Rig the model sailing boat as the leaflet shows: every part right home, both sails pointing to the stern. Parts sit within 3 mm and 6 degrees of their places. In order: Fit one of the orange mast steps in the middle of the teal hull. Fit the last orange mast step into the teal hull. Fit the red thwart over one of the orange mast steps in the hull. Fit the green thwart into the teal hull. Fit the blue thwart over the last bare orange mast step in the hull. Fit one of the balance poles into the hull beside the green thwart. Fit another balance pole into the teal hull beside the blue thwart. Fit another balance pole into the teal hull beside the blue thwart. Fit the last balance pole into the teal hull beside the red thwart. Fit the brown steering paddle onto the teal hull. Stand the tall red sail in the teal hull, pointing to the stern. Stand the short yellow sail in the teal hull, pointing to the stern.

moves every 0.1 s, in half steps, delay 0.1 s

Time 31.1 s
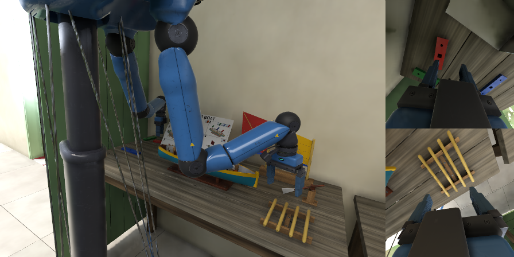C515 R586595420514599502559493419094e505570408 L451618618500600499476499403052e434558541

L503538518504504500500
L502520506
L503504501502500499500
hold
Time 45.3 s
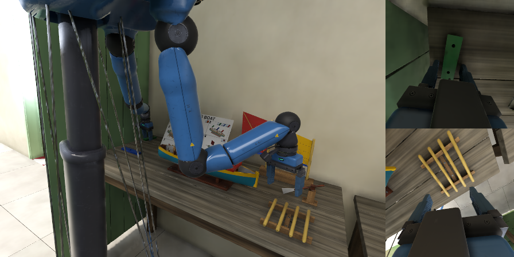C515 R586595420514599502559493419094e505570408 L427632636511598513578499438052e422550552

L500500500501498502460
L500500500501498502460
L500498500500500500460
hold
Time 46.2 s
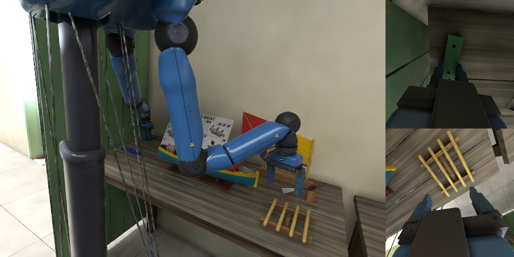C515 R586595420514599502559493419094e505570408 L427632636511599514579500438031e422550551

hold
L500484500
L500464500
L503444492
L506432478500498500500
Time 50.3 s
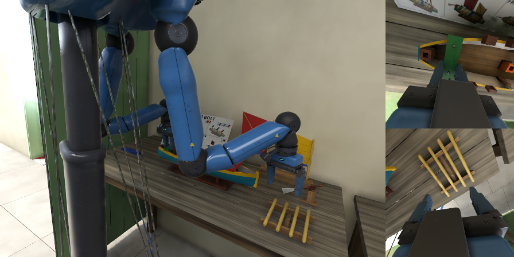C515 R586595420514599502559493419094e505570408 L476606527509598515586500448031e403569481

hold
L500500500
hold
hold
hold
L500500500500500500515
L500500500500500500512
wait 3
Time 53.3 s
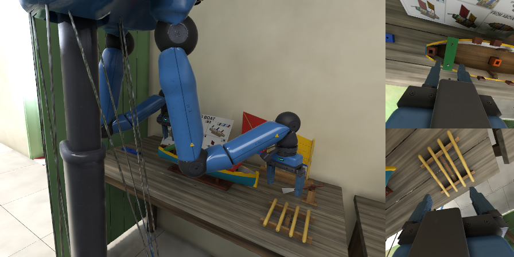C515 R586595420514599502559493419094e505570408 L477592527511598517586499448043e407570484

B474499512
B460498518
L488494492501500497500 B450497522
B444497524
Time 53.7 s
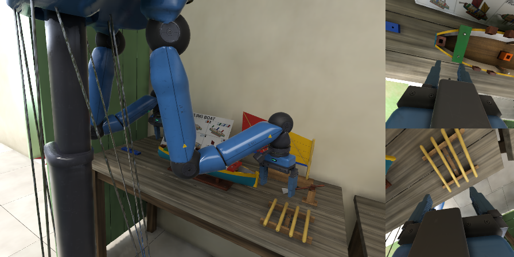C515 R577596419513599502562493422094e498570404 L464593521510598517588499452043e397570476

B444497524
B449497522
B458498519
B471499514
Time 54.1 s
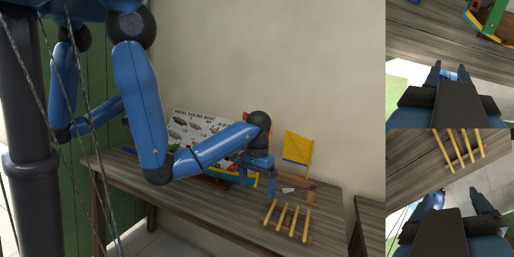C515 R558595412514599504567493426094e482570392 L438592505510598518591498458043e376570457

B486499507
hold
hold
hold
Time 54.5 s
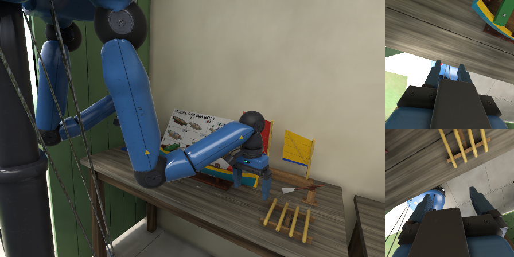C515 R555595411514599504569493428094e477570389 L433592502509598518592499460043e369570450

hold
L496498495
hold
hold
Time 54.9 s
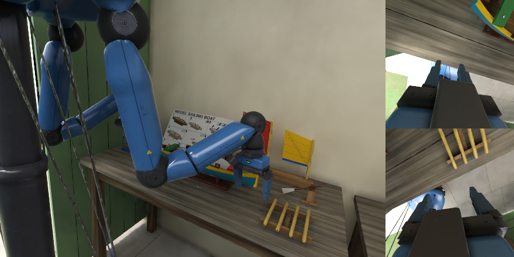C515 R555595411514599504569493428094e477570389 L433592503509598518592499460043e370570451

hold
hold
L498504512500508500509
L492510523499518503500
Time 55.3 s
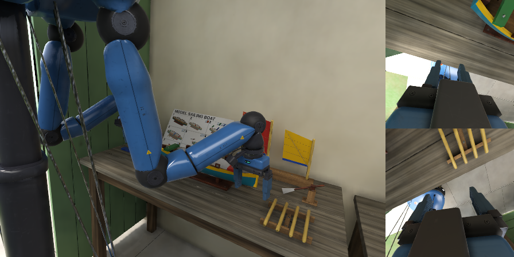C515 R555596411514599504569493428094e477570389 L433592503509598518591499459043e369570451

L487514536500526504500
L485518547500532504500
L487520551500534504500
L487520551500534504500
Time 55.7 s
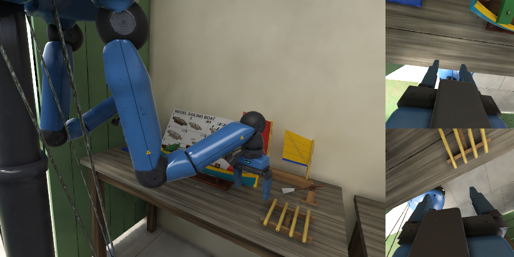C515 R555595411514599504569493427094e477570389 L431596512510598515581501441052e373571450

L487520551500536504500
L484520550500536504500
L484520550500534504500
L484520550500534506500
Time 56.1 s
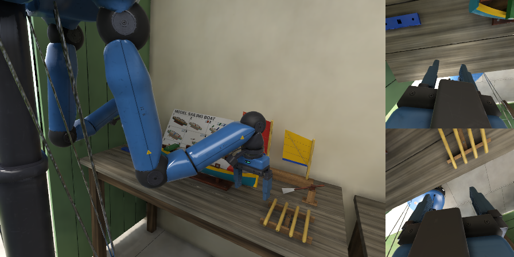C515 R555595411514599504569493428094e477570389 L428601523511599511562502421052e379572454

L486520549500536506500
L486520549500536504500
L486520549498536505500
L484520550498534505500
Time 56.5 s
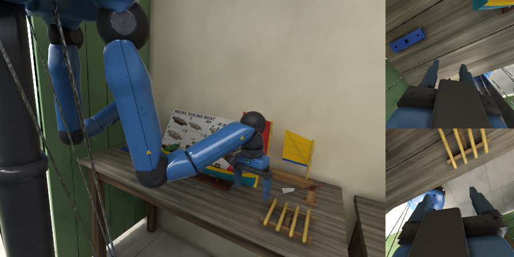C515 R555595411514599504569493428094e477570389 L425606534510599508538503408052e384572461

L484520550500534504500
L484518550500534504500
L484518550500536506500
L484520550500536506500
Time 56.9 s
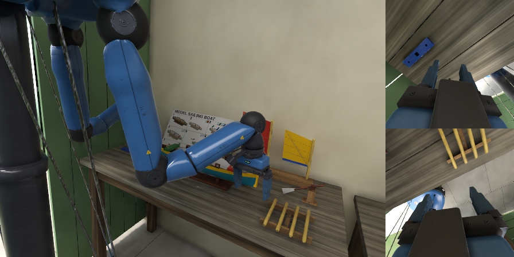C515 R555595411514599504569493428094e477570389 L421610545508600504512503401052e388572470

L484520550500534504500
L484520550500534504500
L484522554500534504500
L483524557500534504500
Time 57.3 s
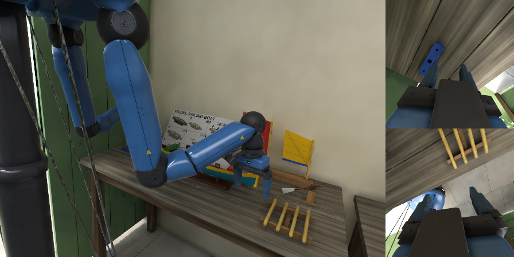C515 R555595411514599504569493428094e477570389 L418615557505600502485502401052e391570479

L483526557500534504500
L485528552500534504500
L487528542500534504500
L489528531502532504500
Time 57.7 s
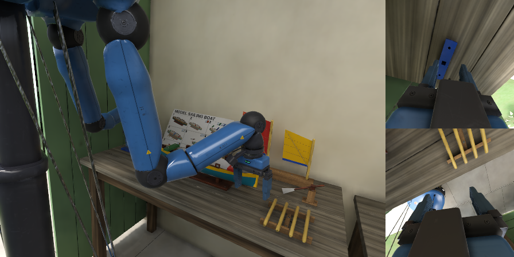C515 R555595411514599504569493428094e477570389 L415621569502600500459500409052e393567491

L493528520502520504500
L496528510501508502500
L497518503
hold
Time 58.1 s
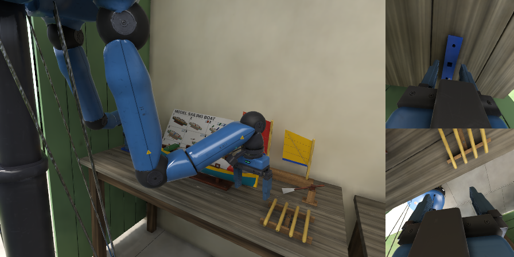C515 R555595411514599504569493428094e477570389 L413628573500600500448500415052e393565495

hold
hold
L500508500
L500518500
L500522500
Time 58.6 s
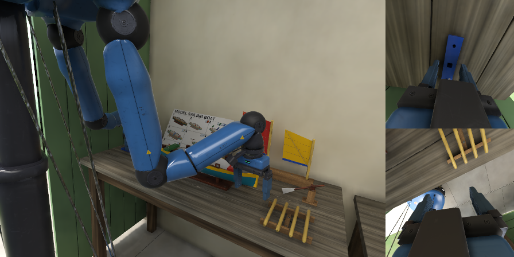C515 R555595411514599504569493428094e477570389 L413629573500600500448500415052e393565495

L498520501
L498512501
hold
hold
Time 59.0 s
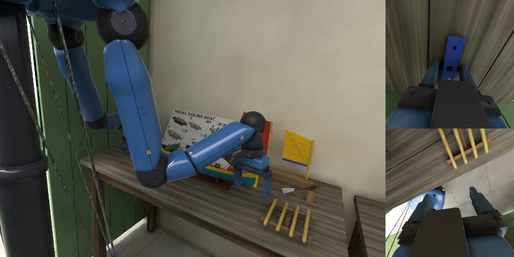C515 R555595411514599504569493428094e477570389 L413632573500600500448500415052e393565496

L499498498500500500460
L499500498500500500460
L500500500500500500460
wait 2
L500500500500500500460
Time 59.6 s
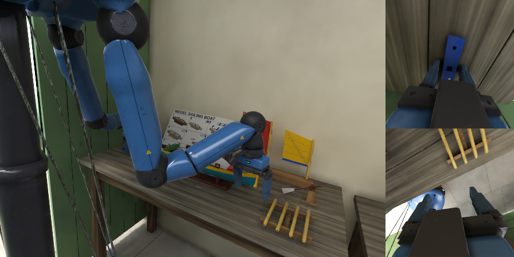C515 R555595411514599504569493428094e477570389 L413632573500600500448500415042e393565496

L500498500500500500468
hold
L500500500
hold
hold
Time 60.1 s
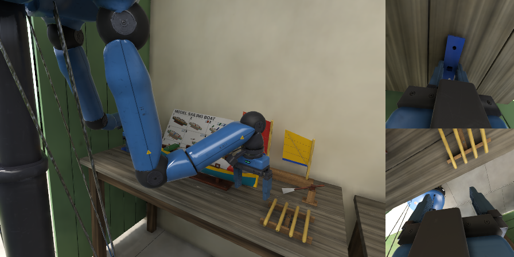C515 R555595411514599504569493428094e477570389 L413633573500600500448500415031e393565496

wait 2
L500482500500498500500
L502464499500494500500
L507446497500484500500
L517432493500474500500
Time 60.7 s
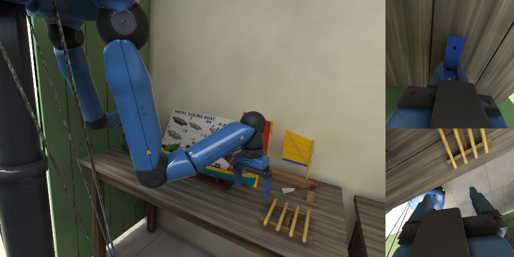C515 R555595411514599504569493428094e477570389 L413627573500600500451500413031e393565495

L537430485500468500500
L560438477500466500500
L579448471499466498500
L593458468499468498500
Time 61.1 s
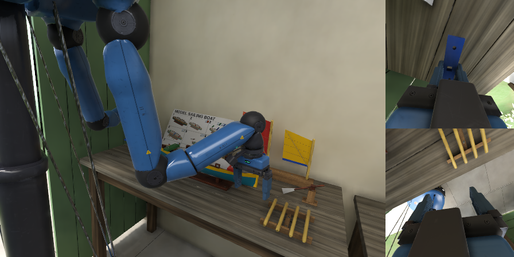C515 R555595411514599504569493427094e477570389 L423613569500600501474501403031e396565494

L598464464498468501500
L599468463498466501500
L600468465499466498500
L600470465499466498500
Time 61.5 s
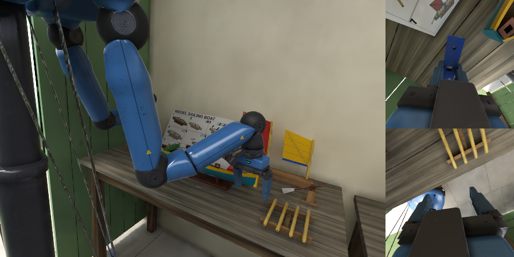C515 R555595411514599504569493428094e477570389 L445605561499600500499500400031e403564494

L600468465499466498500
L599470461499466498500
L597472457500466500500
L596476454500464500500
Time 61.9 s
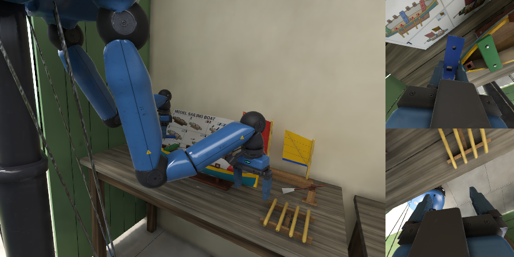C515 R555595411514599504569493428094e477570389 L467598552500600500525500403031e413561495

L592480446499464498500
L590482441499466498500
L585486434500466500500
L583492429500464500500
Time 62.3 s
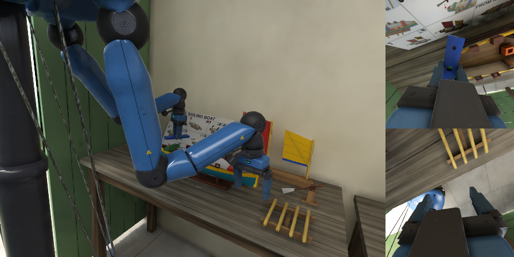C515 R555595411514599504569493428094e477570389 L487594539499600500550501413031e424557493

L579496424499464498500
L576498423499466498500
L575502421499470498500
L574504422499470498500
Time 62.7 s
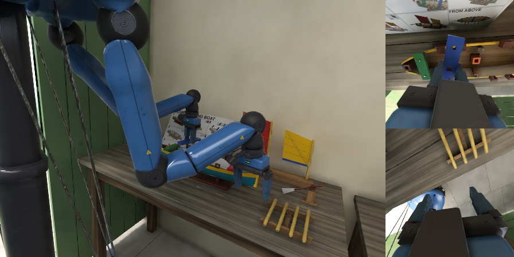C515 R555595411514599504569493427094e477570389 L504594522499600500571501430031e434553488

L566514429500470500500
L556522442500470500500
L535528464499480498500
L515530483
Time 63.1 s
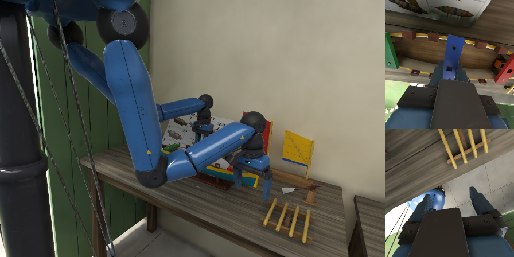C515 R555596411514599504569493427094e477570389 L518598508499600500585501447031e442548482

L502520495
hold
hold
hold
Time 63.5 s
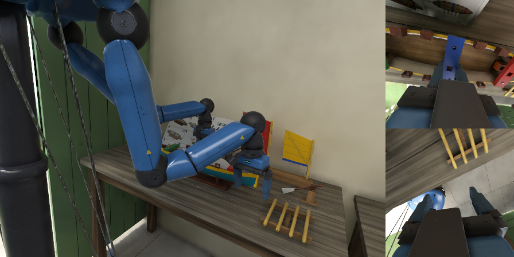C515 R555595411514599504569493428094e477570389 L518601506500600500585500448031e443548481

L500504500
L498510501
L498512501
L498512501
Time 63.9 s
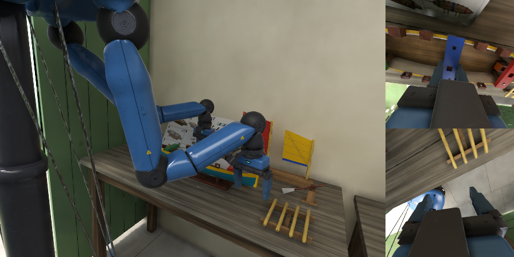C515 R555596411514599504569493427094e477570389 L518603506500600500585500448031e443548481

L498514501
L498518501
L501514502
L500512500502500499500
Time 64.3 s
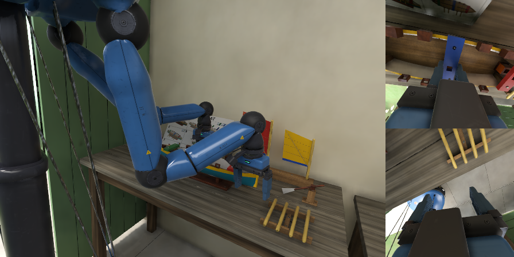C515 R555596411514599504569493428094e477570389 L518606506500600500585500448031e442549481

hold
hold
hold
R507510501500498500460 L500502500500500500515
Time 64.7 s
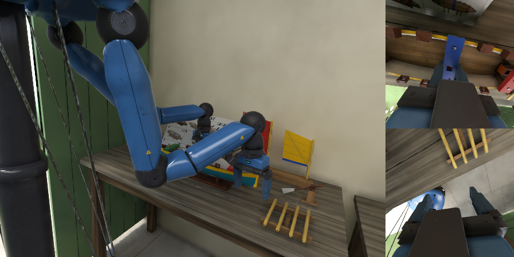C515 R555595411514599504569493428094e477570389 L518606506500600500585500448031e442549481

R515524505503494501460 L500500500500500500512
R527540508504488500460 L500486500
R536554509504484500500 L499466503502502499500
R543568510505482502460 L484448509504504498500
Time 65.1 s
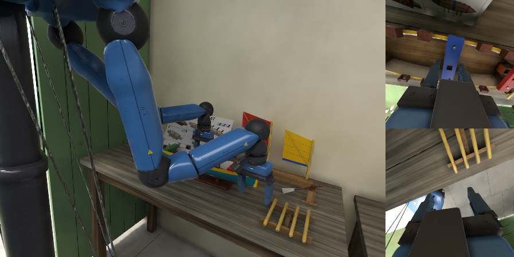C515 R559602413513599507573495432077e478570389 L518604507500600500585500448046e442549481

R548576512507480501460 L466442516506504498500
R546570511506480500472 L437458531506504498500
R539560510504482500500 L411480541504506500540
R527544508504488498500 L400494546503506501540
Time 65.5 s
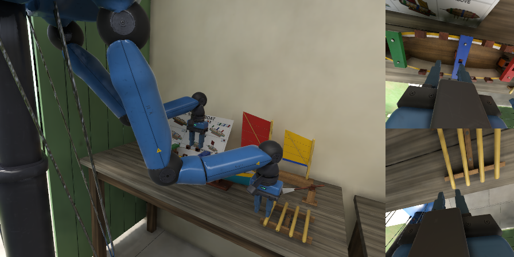C515 R569618415509599513582499443028e485568390 L508594512502600504583500445043e436554481

R518528506502492499500 L399502549502504499540
R510512502 L399506549504504498540
L398506547506504500540
L398506547506504500529
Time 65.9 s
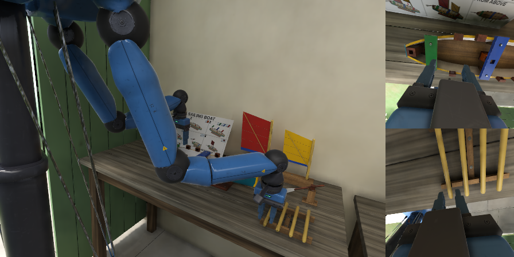C515 R573623416509599514585500448028e490567390 L486595522504600506581500442073e421562481

L400506546506504500500
L401504548504504500500
R498500501 L401504548503504501500
L400506546503506501500
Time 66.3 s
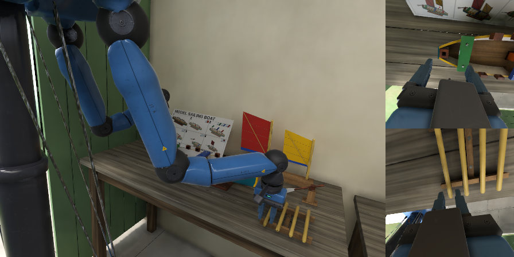C515 R573623416509599514585500448028e490567390 L465596533505599510579502439087e407568480

R500500500 L400506546504506500500
L399504544506504500500
L398502540504504500500
L395502535504504500500
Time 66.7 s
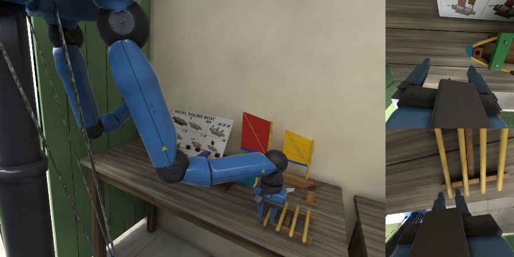C515 R573623416509599514585500448028e490567390 L443597543507599512577503436094e397570477

L396500530504504500500
L393496525506504500500
L392494517506504498500
L392492510504504498500
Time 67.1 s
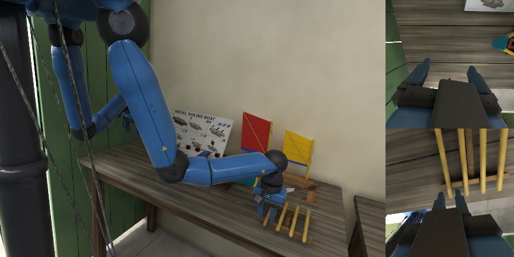C515 R573623416509599514585500448028e490567390 L420596550509598516575504433094e390571473

L390492507504506500500
L391490504504506500500
L393490503504504500500
L398490506504504500500
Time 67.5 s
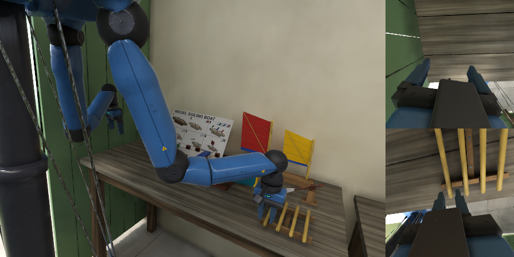C515 R573623416509599514585500448028e490567390 L396594551511598518572505430094e385572469

L406492504
L428494504503502501500
L453496502503502501500
L477498501
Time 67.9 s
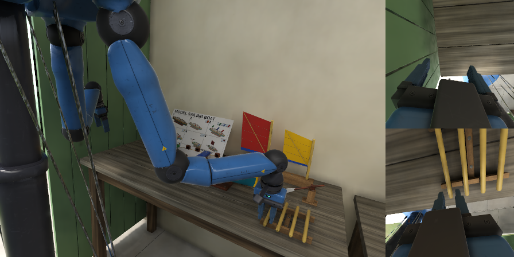C515 R573623416509599514585500448028e490567390 L378593552512597520570506429094e383572470

hold
hold
hold
R499512498502500499500
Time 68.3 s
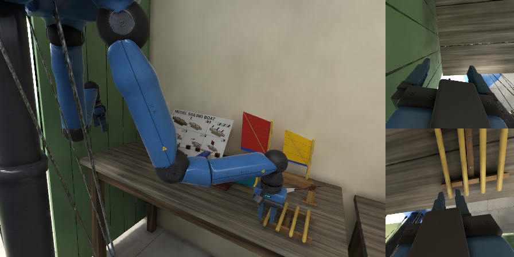C515 R573623416509599514585500448028e490567390 L376593552511597521570507429094e383572470

R499524498
R499530498
R501526497
R499516498
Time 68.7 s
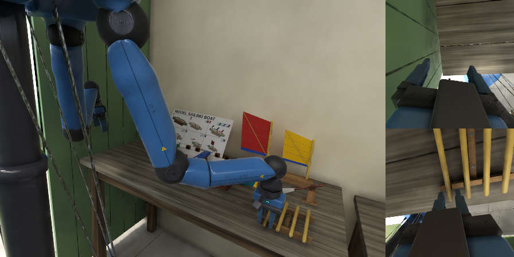C515 R573629415509598515585500448028e489567390 L376593552511597520570507429094e383572470

R500504500
hold
R500498500500500500472
hold
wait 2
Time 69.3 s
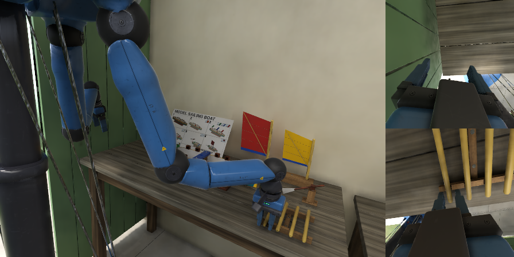C515 R573630415509598515585500448028e489567390 L376593552511597520570507429094e383572470

hold
hold
hold
hold
R500484500
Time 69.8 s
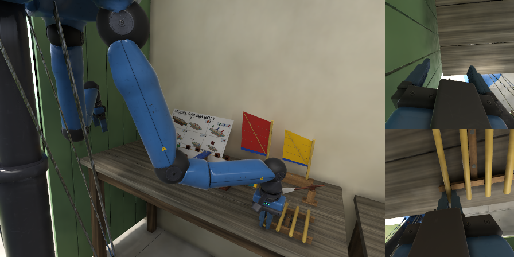C515 R573630415509598515585500448011e489567390 L376593552511597520570507429094e383572470

R498466501
R492446501
R482430503
R466418508
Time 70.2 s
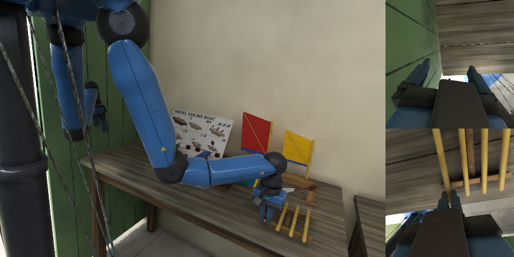C515 R572623415509598515585500448011e488567390 L376593552511597520570507429094e383572470

R451416512500500500500
R434424519
R421436524
R410454529
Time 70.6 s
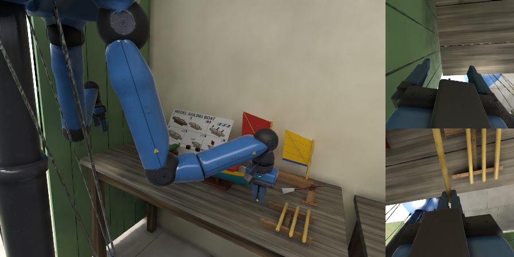C515 R562605418510598515585499447011e482569390 L376593552511597521570507429094e383572470

R404470534
R399482538
R397492539
R397498539
